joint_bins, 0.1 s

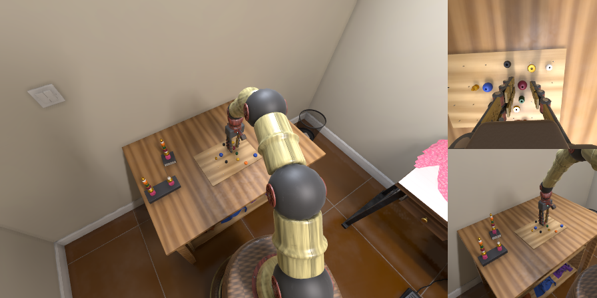R joints 0 45 30 64 0 41 -23, 721 -4 36, 0 0 -100, 38 -93 0, 37. Torso joints 256. Base. Camera 53 178 977, 57 -11 -81, -18 -98 0

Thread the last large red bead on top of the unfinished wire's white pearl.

128 128 128 128 128 128 128 72 128 128 128 128
